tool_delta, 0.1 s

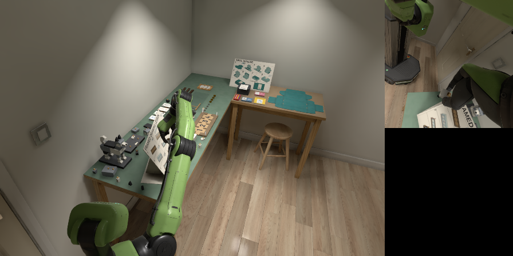R -105 703 914, 2 99 10, -81 7 -58, 7, tips 16 30 124, 16 60 126, 7 45 62, -10 43 55. Base. Camera 1072, 1 57 82, 100 -2 0

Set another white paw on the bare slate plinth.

R499499501499500500493t502512497i502489497m500500500r500500500 B552499469
